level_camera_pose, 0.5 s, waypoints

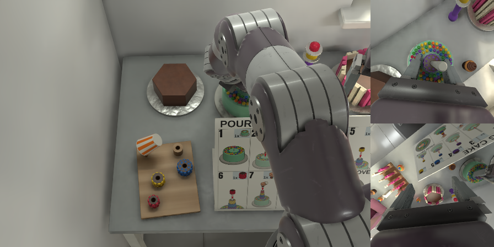R 342 697 445, 0 100 0, -95 0 32, 94. L 129 905 623, 36 86 36, 70 0 -71, 54. Base. Camera 1004, -3 87 48, 100 3 0
R585674361500600500405500532094 L532726406536586536570500429054 B500500500

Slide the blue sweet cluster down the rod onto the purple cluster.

R585674361500600500405500531094 L530725404536586537571501429054
